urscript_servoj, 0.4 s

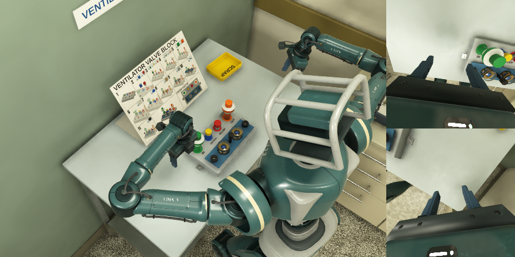R joints 100 79 -98 100 -79 80 -40, 439 -399 151, 13 21 -97, 86 -50 0, 53. L joints 98 55 -93 125 -85 90 -97, 366 198 154, 0 0 -100, 23 -97 0, 80. Torso joints 409. Base. Camera -213 564 1299, 47 -33 -82, -59 -81 -1
servoj([1.7505, 1.3875, -1.7154, 1.7518, -1.3784, 1.4011, -0.6924]) # right
rq_move(131) # right
servoj([1.7068, 0.9616, -1.6246, 2.1773, -1.4777, 1.5759, -1.6998]) # left
rq_move(71) # left
set_torso([0.409])
set_base([0.000, 0.000, 0.0000])

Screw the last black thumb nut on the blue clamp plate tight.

halt
